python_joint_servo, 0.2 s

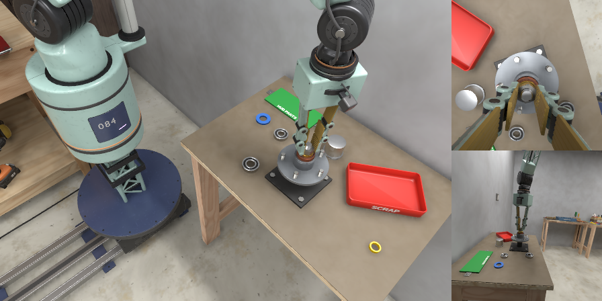R joints -26 36 111 0 33 53, 674 314 163, 0 0 -100, -45 -89 0, 29. Torso joints 143. Base. Camera 947 -194 805, -48 40 -78, 65 76 0
arm.servo_j([-0.454, 0.630, 1.929, -0.002, 0.580, 0.925])
arm.gripper.move(0.029)
torso.move(0.143)
base.move(0.000, 0.000, 0.000)

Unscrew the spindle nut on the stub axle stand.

arm.servo_j([-0.454, 0.628, 1.929, -0.001, 0.581, 0.578])
arm.gripper.move(0.000)
